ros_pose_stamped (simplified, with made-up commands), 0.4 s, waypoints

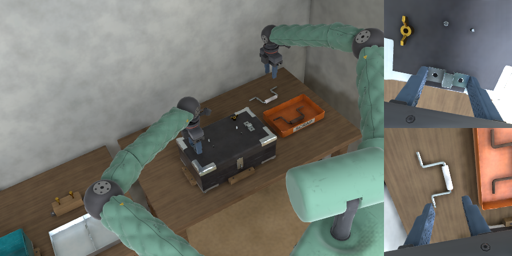R 885 -689 178, 0 0 -100, -98 18 0, 42. L 797 -141 175, 0 0 -100, -97 23 0, 59. Base. Camera -159 486 1413, 59 -39 -70, -64 -76 -12
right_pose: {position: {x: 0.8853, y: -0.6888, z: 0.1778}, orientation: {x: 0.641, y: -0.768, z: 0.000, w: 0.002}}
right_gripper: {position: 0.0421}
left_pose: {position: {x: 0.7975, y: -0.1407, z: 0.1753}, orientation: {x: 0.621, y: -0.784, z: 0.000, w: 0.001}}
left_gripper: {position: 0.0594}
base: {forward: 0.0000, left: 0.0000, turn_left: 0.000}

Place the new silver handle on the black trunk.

right_pose: {position: {x: 0.8846, y: -0.6890, z: 0.0789}, orientation: {x: 0.641, y: -0.768, z: 0.000, w: 0.002}}
left_pose: {position: {x: 0.7976, y: -0.1408, z: 0.1762}, orientation: {x: 0.621, y: -0.784, z: 0.000, w: 0.001}}
left_gripper: {position: 0.0494}
base: {forward: 0.0000, left: 0.0002, turn_left: 0.000}
